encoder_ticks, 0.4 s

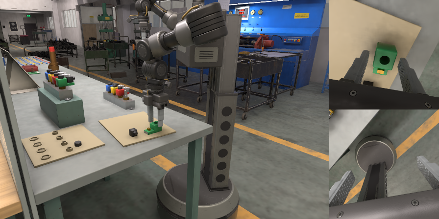R joints 127 34 -85 142 -78 38 -156, 335 -194 1163, 0 0 -100, 0 -100 0, 110. L joints 105 76 -125 132 -72 -11 -5, 321 448 899, 0 0 -100, -53 85 0, 52. Torso joints 761. Base. Camera 394 1306 1253, -12 -94 -33, -99 13 0
3494,2429,1075,3666,1155,2482,273,110,3246,2915,621,3547,1227,1926,1989,52,761,0,0,2048

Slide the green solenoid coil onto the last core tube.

3491,2430,1074,3668,1156,2479,274,110,3206,2909,619,3530,1260,1899,1972,52,763,0,0,2048
